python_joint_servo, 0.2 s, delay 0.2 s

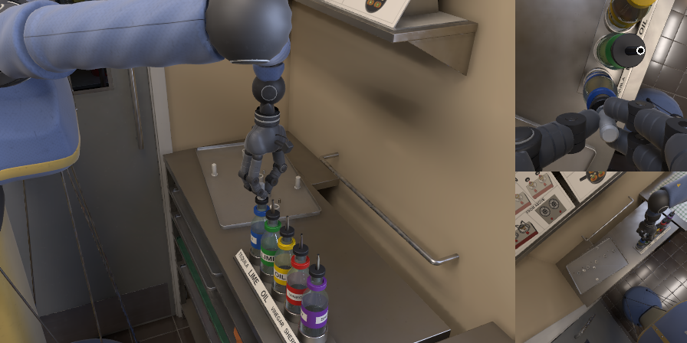R joints 111 52 -124 125 -71 3 -37, 590 -311 240, -5 -2 -100, -95 -30 5, 2, tips 0 -12 176, 15 11 178, -15 14 178. Torso joints 905. Base. Camera 197 -1327 919, 30 81 -50, 94 -35 0
arm.servo_j([1.938, 0.902, -2.161, 2.189, -1.238, 0.052, -0.650])
arm.gripper.move(0.002)
arm.move_thumb(0.000, -0.012, 0.176)
arm.move_index(0.015, 0.011, 0.178)
arm.move_middle(-0.015, 0.014, 0.178)
torso.move(0.905)
base.move(0.000, 0.000, 0.000)

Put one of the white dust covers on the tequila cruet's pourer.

arm.gripper.move(0.020)
arm.move_thumb(0.000, -0.023, 0.176)
arm.move_index(0.015, 0.021, 0.178)
arm.move_middle(-0.015, 0.024, 0.178)
